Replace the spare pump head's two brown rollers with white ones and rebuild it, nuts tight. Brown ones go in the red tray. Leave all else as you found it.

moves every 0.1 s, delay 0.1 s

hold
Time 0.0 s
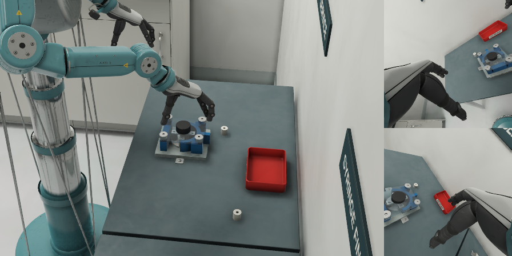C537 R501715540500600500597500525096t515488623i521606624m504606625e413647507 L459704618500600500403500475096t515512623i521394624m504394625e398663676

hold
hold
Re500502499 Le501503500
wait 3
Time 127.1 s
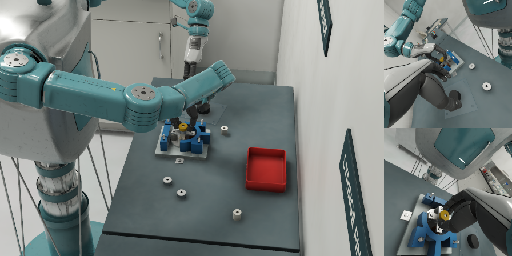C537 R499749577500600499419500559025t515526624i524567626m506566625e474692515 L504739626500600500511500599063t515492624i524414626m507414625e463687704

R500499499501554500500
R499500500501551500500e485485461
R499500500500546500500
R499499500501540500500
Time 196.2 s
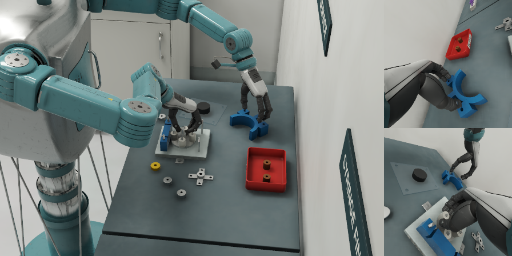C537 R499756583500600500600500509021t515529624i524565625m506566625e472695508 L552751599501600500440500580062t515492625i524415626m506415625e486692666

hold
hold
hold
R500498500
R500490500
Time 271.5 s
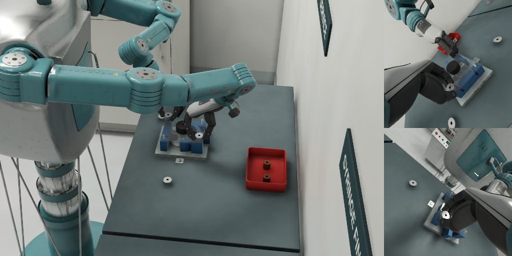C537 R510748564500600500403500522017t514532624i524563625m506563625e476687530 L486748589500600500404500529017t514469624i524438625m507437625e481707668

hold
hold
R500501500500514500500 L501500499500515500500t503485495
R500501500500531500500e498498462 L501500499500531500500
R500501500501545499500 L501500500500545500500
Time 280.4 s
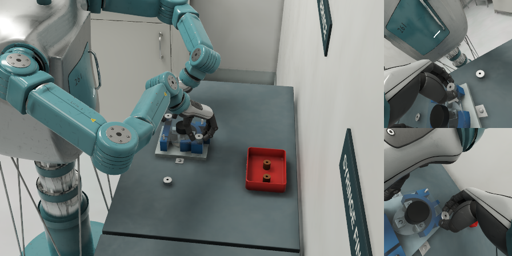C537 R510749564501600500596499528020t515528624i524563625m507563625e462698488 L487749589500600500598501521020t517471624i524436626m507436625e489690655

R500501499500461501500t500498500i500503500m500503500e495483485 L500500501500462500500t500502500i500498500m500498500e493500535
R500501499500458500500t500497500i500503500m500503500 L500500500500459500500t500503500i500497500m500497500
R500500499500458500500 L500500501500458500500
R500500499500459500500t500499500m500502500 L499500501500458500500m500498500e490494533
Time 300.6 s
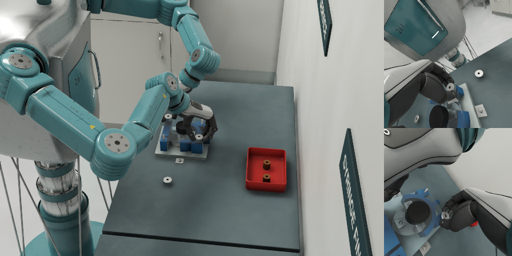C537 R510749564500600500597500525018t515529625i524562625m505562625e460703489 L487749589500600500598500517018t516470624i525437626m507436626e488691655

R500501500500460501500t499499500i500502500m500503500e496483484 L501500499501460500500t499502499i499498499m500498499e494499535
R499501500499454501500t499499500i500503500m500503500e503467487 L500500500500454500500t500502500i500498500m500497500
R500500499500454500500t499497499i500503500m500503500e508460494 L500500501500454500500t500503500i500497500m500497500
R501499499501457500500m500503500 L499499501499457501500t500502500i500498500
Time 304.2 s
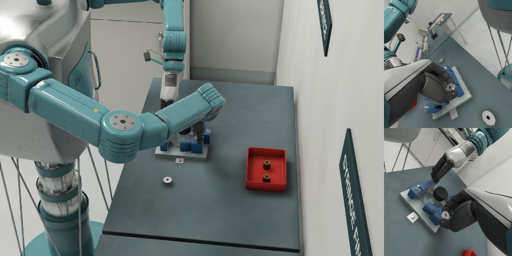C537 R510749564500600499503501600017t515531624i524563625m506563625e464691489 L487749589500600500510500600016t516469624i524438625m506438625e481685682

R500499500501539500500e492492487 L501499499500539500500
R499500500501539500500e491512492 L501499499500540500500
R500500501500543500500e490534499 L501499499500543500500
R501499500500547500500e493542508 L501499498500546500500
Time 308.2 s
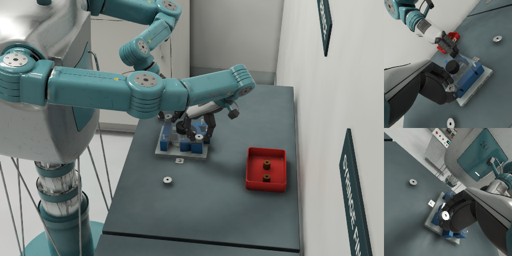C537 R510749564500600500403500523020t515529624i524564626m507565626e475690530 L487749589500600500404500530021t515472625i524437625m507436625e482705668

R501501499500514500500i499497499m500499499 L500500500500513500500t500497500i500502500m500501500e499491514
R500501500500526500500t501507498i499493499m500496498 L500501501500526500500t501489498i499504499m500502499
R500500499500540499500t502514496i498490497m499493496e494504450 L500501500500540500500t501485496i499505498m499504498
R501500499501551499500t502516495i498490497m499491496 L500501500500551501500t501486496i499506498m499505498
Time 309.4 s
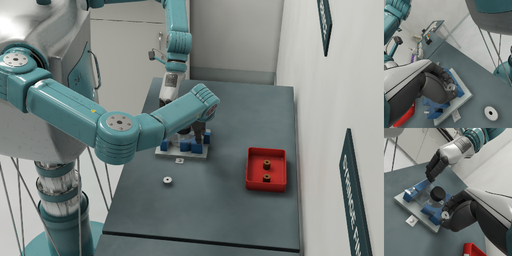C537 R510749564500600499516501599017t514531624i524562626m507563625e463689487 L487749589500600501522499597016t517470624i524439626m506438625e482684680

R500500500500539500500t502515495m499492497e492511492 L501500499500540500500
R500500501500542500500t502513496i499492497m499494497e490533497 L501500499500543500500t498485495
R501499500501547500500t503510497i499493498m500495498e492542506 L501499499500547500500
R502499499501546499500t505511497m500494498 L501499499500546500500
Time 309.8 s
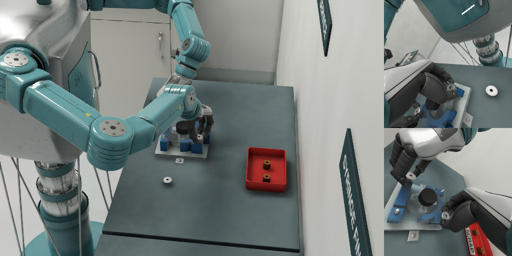C537 R509749564500600499567501574017t512531624i524561625m506563625e460693483 L487749589500600500573500569016t517470624i524438626m506438625e486689670

R502499499500542499500t506511497 L501499499501541500500
R502499499500529499500t507513496i498493498m500492497 L501499499501529499500
R501499500500514499500t507512497i498493498m500495498 L501499499501514499500t497486495i498511496m500506497
Rt507514496i498493498
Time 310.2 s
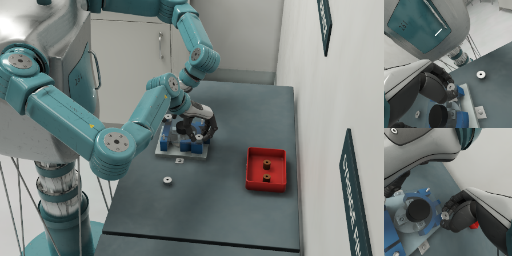C537 R510749564500600500597500526017t512530624i524561625m506562625e460703489 L487749589499600500598501519016t517469624i524438626m506438625e489690655

Rt507516496i498492498m499494498
Rt507517495i498492497
Rt505512497i499494498m500495498 Lt497490498i499508498m500504499
R501500499500499500500t501503499i500498499m500499499 Lt499497499i500502499m500501499
R501500499500496500500t500499500i500501500m501501500 L501499499500496500500t500501500i500499500m500499500
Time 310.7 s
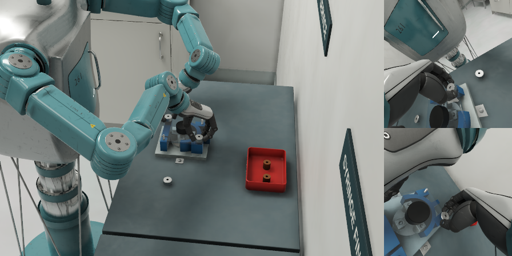C537 R510749564501600499597500523017t512530624i524561625m506562625e461703489 L487749589500600500599500516016t517469624i524438626m506438625e489690654

R501500499500484501500t500499500i500502500m500502500 L501500500500484500500t500501500i500499500m500499500e499498514
R500500500500470501500t500498500i499502500m500502500 L500500500501470500500t500502500i499499500m500499500
R500500500500460500500t500498500i500502500m500503500 L500500500501461500500t500503500i499498500m500498500
R500500500500455500500t500497500i500503500m500503500e499479488 L500500500500456500500t500503500i499497500m500497500
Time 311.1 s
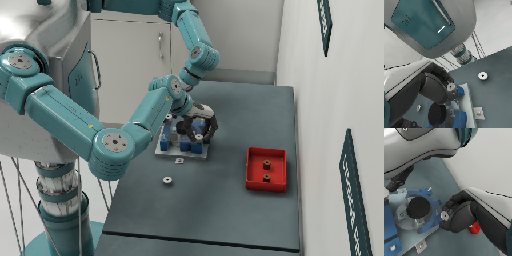C537 R510749564500600499590500544021t512527624i524564626m506564625e459701486 L487749589500600500592500538021t517471624i524435626m506436625e488689660

R500500500500457500500t500499500i500503500 L500500501500457500500
R500499500501461500500 L499499501500461500500t499501500i500498500m500498500e491491531
R500500500501472500500t501500500i500502500m500501500 L499499500499473500500
Rt502500500m500501500 L500499499499487500500t498501500m500499500
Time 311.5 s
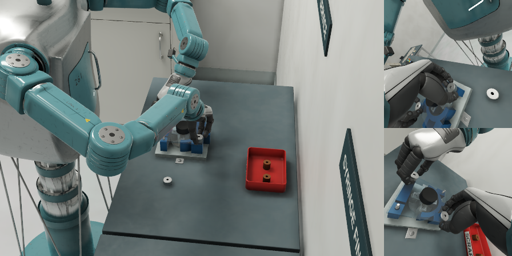C537 R510749564500600499548501588026t512526624i524567626m506567625e460694483 L487749589500600501553499585026t517474624i523432626m506433625e484688675

R500500500500497500500 L500501500
R500500500 Lm500499500
Rt501499500i499500500
hold
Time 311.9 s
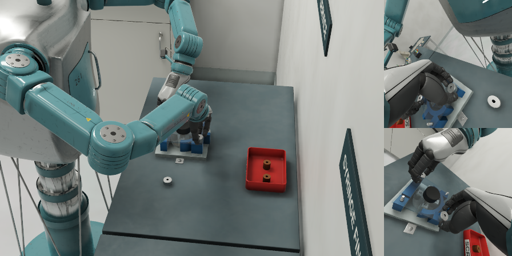C537 R510749564501600500537500593027t514526624i524568626m506568625e460694484 L487749589500600500543500590028t515475624i524432626m506432625e483687677

Rt501500500i500499500 Li500502499
Rt501506500i500494500m500496500 L500500500500501500500t500495500i500507499m500506500
Rt500510500 Lt500490500m500510500
R500500500500502500500t500504500i500494499m500496500 L500500500500502500500m500505500
R500500500500503500500t500498500i500499499m500496500 L500500500500503500500t500502500i500499500m500502500
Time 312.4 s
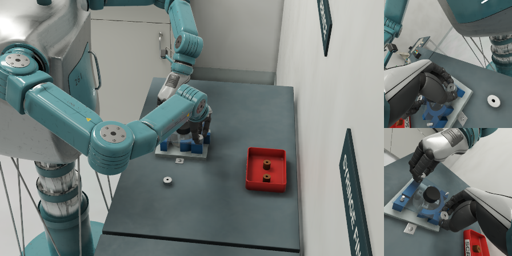C537 R510749564500600500538500593020t515529625i524564626m506564625e460694484 L487749589500600500544500590019t515471625i524436625m506438626e483687677

R500501500500512500500m500496500 L500500500500512500500t500495498i499503499m500502498
R499501500499524501500m500498500 L500500500500524500500t501488496i499507498m500505497
R498501500499536501500t501508498i499497499m500499499e495513499 L500500500501536500500m500505498
R499500500500546500500t501514497i499494499m500496498e493531507 L500500500501546500500
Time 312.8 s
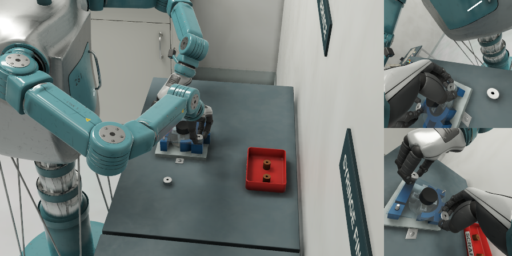C537 R510749564500600499559501581021t515527624i524564625m506563626e460694483 L487749589500600500565500576017t516470624i524436625m506438625e484688673

R501500499501548499500t502518495i499492498m499492496 L500500500500548500500t499490497
R501499499501543499500i499492498m499491496 L500500500500543500500
R502499499500531499500t505515496 L500500501500530500500t497490497i499508498e505497471
R501499500500515499500t506515496 L500499501500514500500t496488497i499509498m500505498
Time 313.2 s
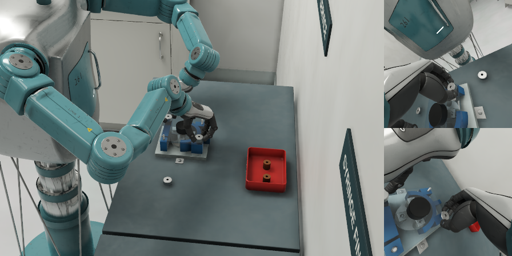C537 R510749564500600500595500530016t511531624i525562625m506562625e459704487 L487749589500600500597500522016t519469624i524436625m506439625e488690657

Lt496486496i499510497
Rt507516496m500493498 Lm500506498
Lt495486495
Rt506512497i498494498m500495498 Lt496489497i499507498m500504498
Rt502504499i499498499m500498499 Lt499496499i499502499m500501499
Rt500499500i500501500m500500499 Lt500501500i500499500m500499500
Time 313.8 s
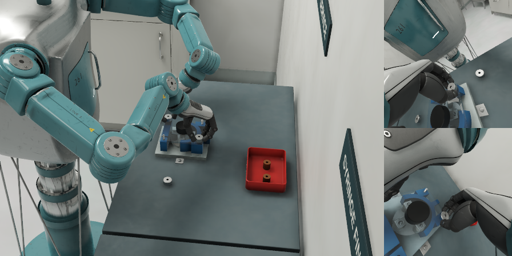C537 R510749564500600500597500523017t511530624i524562625m506562625e459706490 L487749589500600500599500516016t518469624i524436625m506439625e489689654

Rt500499500i500501500m500501500 Lt500501500i500499500m500498500
Rt500499500i500502500m500502500 Lt500502500i500498500m500498500
Rt501498500i500502500m500503500 Lt500502500i500498500m500498500
Rt501495500i500506500m500506500 L500500500t499506500i500495500m500493500
Rt503494500i500506500m500506500 Lt498505500m501491500
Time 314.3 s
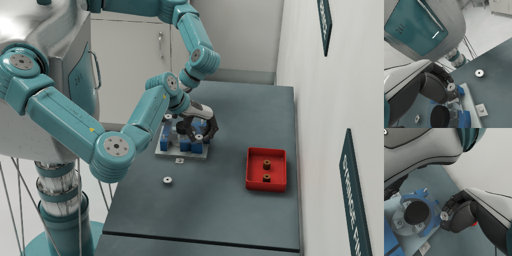C537 R510749564501600500597499523022t511527624i525564625m506564625e459706489 L487749589500600500599500516021t519471624i524433625m506436625e489689654

Rt503496500 Lt497504500m501493500
Ri499502500m500503500 Lm501498500
Rt502500500i499501500 Lt498501500
Lm500501500
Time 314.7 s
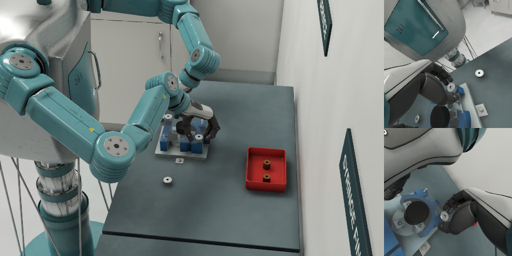C537 R510749564501600500597500523033t514522624i524570625m506571625e459706490 L487749589500600500599500516033t516477624i524429626m507429625e489689654

R500499500 L500499500
R499492500500499500500 L500493500500499500500
R498485498500496500500 L500486502500496500500
R492484490499486500500 L498484508500485500500
R486488481499474501500 L496487513500472500500
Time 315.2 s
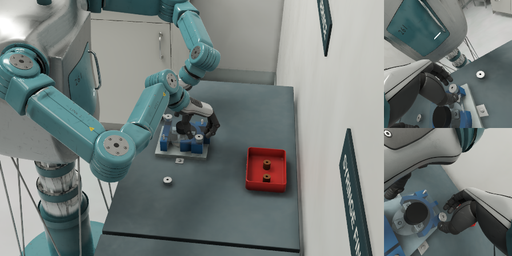C537 R510745564501600500597499525033t515522624i524571625m506571625e460704489 L487746589500600500598500518033t515477624i524429626m507429625e489688655

R481494474500463501500 L494493517500463500500e489494550
R478498470500457501500 L494498519500459500500e484493554
R477500468500456501500 L494500520500459501500e480494553
R477500469501456500500 L494501520500459501500
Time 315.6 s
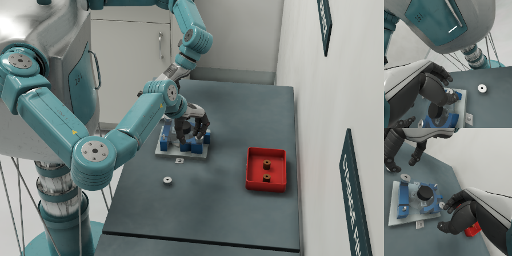C537 R502742553500600499573501568033t515522624i524571625m506571625e450697474 L485742596501600500578499563033t515477624i524429626m507429625e484685675

R477501469501456500500 L494503520500458500500
R478503468500456501500 L494507520500458500500
R480515472500460501500 L494516518500461501500
R483527477500466501500 L495525516500466501500
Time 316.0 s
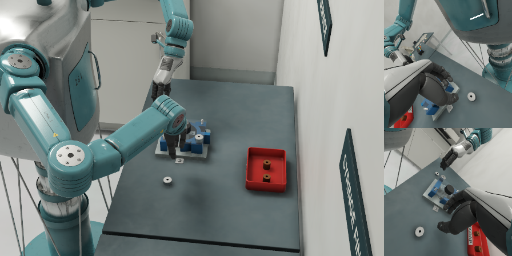C537 R493743540501600499519501598033t515522624i524571625m506571625e441693465 L482744604501600501528499596033t515477624i524429626m507429625e473683694

R489530486500479501500 L497526510500479500500
R496524495 L499521504500491500500
R499514499 L500512501500498500500
hold
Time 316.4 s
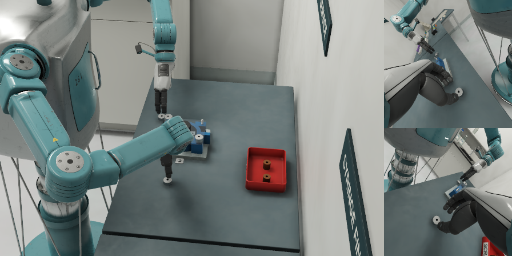C537 R488753534500600500486500599033t515522624i524571625m506571625e440698466 L481754609500600500495500600033t515477624i524429626m507429625e467687701

hold
hold
R500509499500499500500 L501509500e502501497
R499518499 L501518500
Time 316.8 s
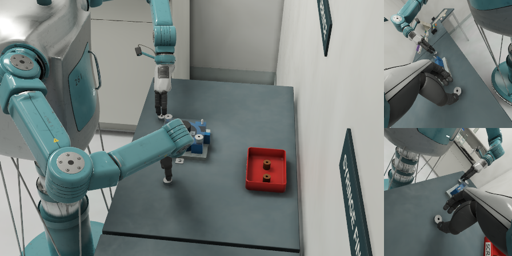C537 R488755534500600500486500599033t515522624i524571625m506571625e440698466 L481755609500600500495500600033t515477624i524429626m507429625e467687701

R499521499 L500521500
R500517500 L500518500
R501510500 L499510500
hold
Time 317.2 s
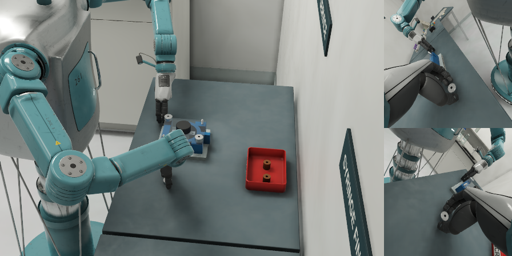C537 R488763533500600500485500599033t515522624i524571625m506571625e440701467 L481763609500600500495500600033t515477624i524429626m507429625e468690699

L500500500
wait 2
Rt500506500i500496500m500495500 Lt500495500i500506500m500505500
Rt500511500i500490500m500490500 Lt500489500i500512500m500511500
Rt500511500i500489500m500489500 Lt500491500i500509500m500509500
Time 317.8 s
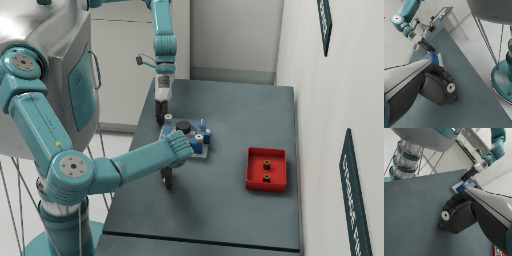C537 R488763533500600500485500599028t515525624i524568625m506569625e440702468 L481763609500600500495500600027t515474624i524432626m507432625e468691699

Rt500502500i500499500m500499500 Lt500496499i499502499m500501499
Rt501506498i499500499m500500499 Lt501491497i498503498m500501498
Rt502513495i499497498m500497497 Lt502485495i498506497m499504497
Rt502515495i499494498m500494497 Li499508498m499506498
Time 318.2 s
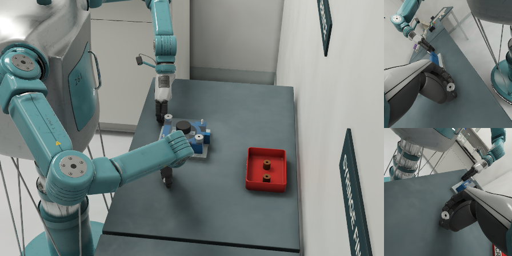C537 R488763533500600500485500599019t515531624i524565625m506565625e440702468 L481763609500600500495500600018t515469624i524436625m507436624e467691699

Rt501512496i499493498 Lt501486496i499510497m500507498
Rt501513497i499491498m500492498 Lt501487496
hold
Rt501513496 Lt501486496
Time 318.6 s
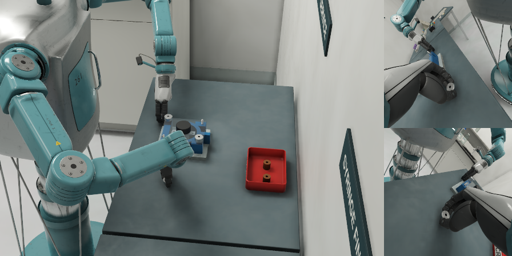C537 R488763533500600500485500599017t516532624i524564625m507564625e440702468 L481763609500600500495500600017t515469624i524436625m507437624e467691699

hold
R500496500 L500495500
R500488500 L500487500
R499474503500498500500 L503474498500497500500
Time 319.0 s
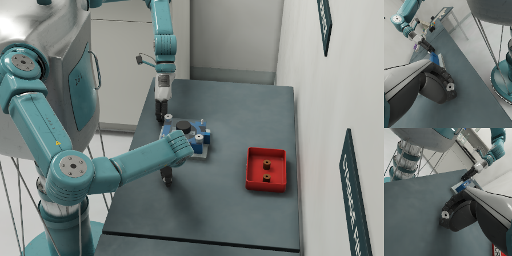C537 R488762533500600500485500599017t515532624i524564625m507563625e440702467 L481762609500600500495500600017t515469624i524437625m507437624e467690699

R499459509500493500500e510483500 L508459494500492500500
R499456520500483500500 L519455486500482500500
R497464535500470500500 L532464476500470500500
R497477545500461501500 L541478469500461500500e526499469
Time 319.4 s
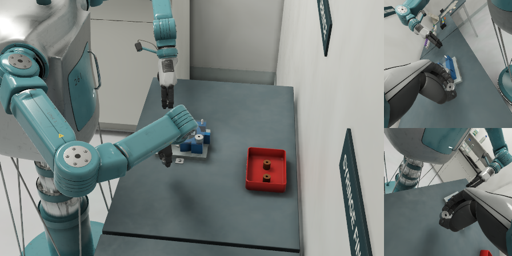C537 R487746539501600500468500595017t515532624i524564625m507563625e444696468 L486746605500600501476499597017t515469624i524437625m507437624e469685699

R496490549500457501500 L546490466500456500500e530505458
R496497548500458500500 L546497466499457500500e528510452
R496499544500462500500 L541500469499460499500e524510450
R496503534500471500500 L531503476500469499500e517510458
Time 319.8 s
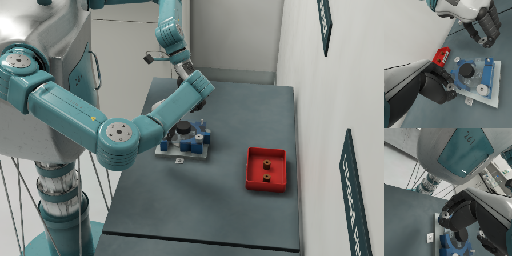C537 R485742559500600500419500559017t515532624i524564625m507563625e463696489 L505742591499600500425499566017t515469624i524437625m507437624e480686683

R498508521500483500500 L519509486500481499500e509509472
R499509509500492500500 L509510494500491499500e503508487
Lt502488496i499507498m499505498
L500502499t502491498i499506499m499504499
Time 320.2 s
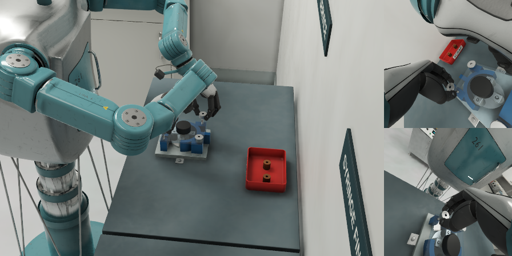C537 R484744567499600500408500539017t515532624i524564625m507563625e470697503 L513744586500600500411500545017t515469624i524437625m507437624e485690671

R500500500
hold
hold
R501500500 L499500501
R501501499 L498501502
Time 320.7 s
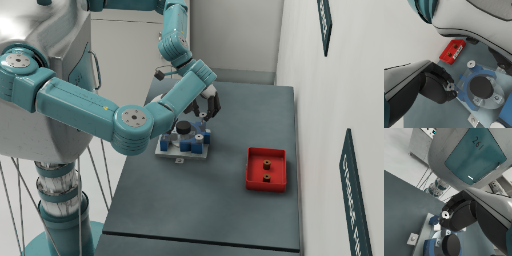C537 R484745567500600500408500539017t515532624i524564625m507563625e470697503 L513745586500600500411500545017t515469624i524437626m506437625e485690670

R501504500 L498504502
R501508500 L499507501
R500509500 L500509500
R500508500 L500509500
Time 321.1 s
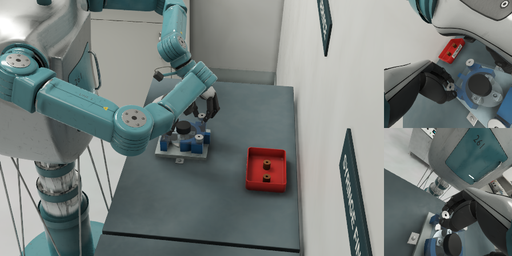C537 R485746567500600500408500539017t515532624i524564625m507563625e470698504 L512746586500600500411500545017t515469624i524437626m506437625e485691671

R500505500 L500506500
R500502500
Lt501488496i498507497
Lt501487496i498508497m500505498
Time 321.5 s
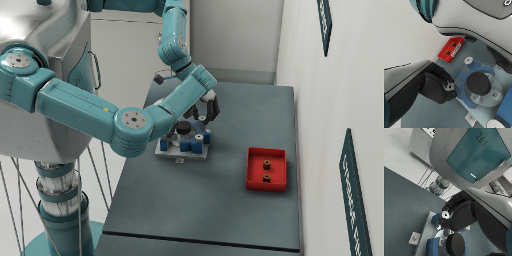C537 R485748567500600500408500539017t516532624i524564625m507564625e469699504 L512748586500600500411500545017t515469624i524437625m506437625e485692671

Lt502485495m500506497
R500501500500508499500 L501500500500508500500i499509498
R500501500500522499500 L502500499500522500500m500506498
R500501500500533500500e487503472 L502500498500533500500m500505498e497487514
R500501500500538500500 L501501499500539501500e500479509
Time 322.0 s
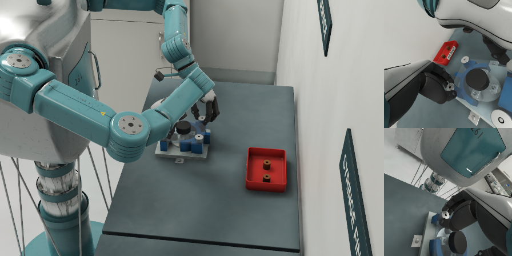C537 R484748567500600500418501557017t515532624i524563625m507563625e468700500 L512749586500600500422500563016t515469624i524437625m506438624e484691673

R500501500500540500500 L501501499500540501500
R500501500501540500500 L501501499500539500500
R500501500501539500500 L501501500499538500500
R500501500501538500500 L501500499499537500500
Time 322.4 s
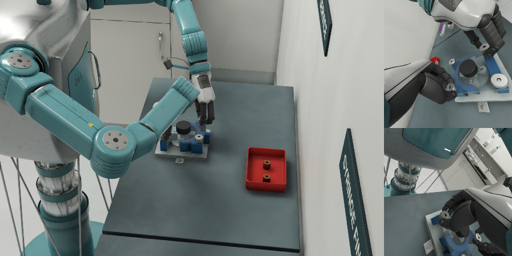C537 R484749567500600499462501592017t515531624i524563625m507563625e461700487 L513749586500600501468499595016t516469624i524438625m506438624e484684676

R500501500500539500500 L501500499500539500500e502520486
R500501500500543500500 L501501499500544500500
R500501500501548500500e484509488 L500501499500548500500t499484495m500504499
R500501500501550500500 L500501499500550500500
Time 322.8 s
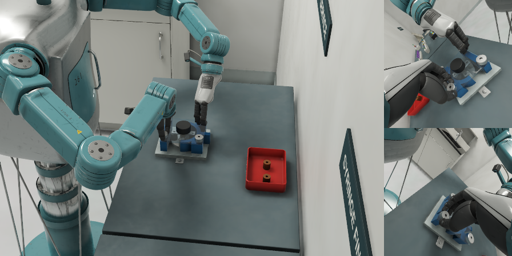C537 R484749567500600499521501598017t515531624i524563625m507563625e453700479 L513749586500600500527500596016t516469624i524437626m506438624e485690670

R500501500501551500500 L500501499500552501500
R501501500500553500500 L500501499501554501500
R501501500500557500500 L500501499501557500500e500492432
R501500500500553499500 L500500499501553500500
